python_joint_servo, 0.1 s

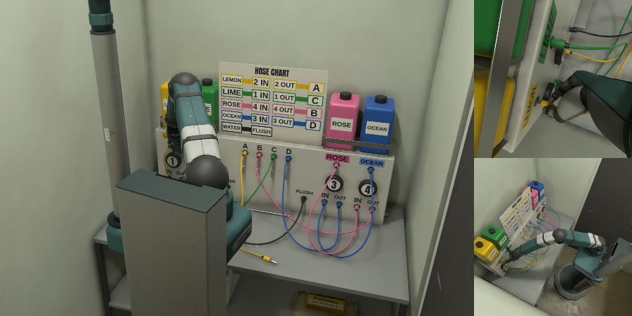R joints -41 60 71 18 146, 625 499 250, 41 80 -43, 10 -51 -85, 1, tips 16 35 123, 16 59 125, 6 45 62. Torso joints 820. Base. Camera -816 -519 1072, 80 39 -45, 45 -89 1
arm.servo_j([-0.715, 1.050, 1.244, 0.313, 2.546])
arm.gripper.move(0.001)
arm.move_thumb(0.016, 0.035, 0.123)
arm.move_index(0.016, 0.059, 0.125)
arm.move_middle(0.006, 0.045, 0.062)
torso.move(0.820)
base.move(0.000, 0.000, 0.000)

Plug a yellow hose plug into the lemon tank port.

arm.servo_j([-0.715, 1.051, 1.238, 0.313, 2.546])
arm.gripper.move(0.000)
arm.move_thumb(0.020, 0.060, 0.112)
arm.move_index(0.021, 0.032, 0.112)
arm.move_middle(0.006, 0.045, 0.063)
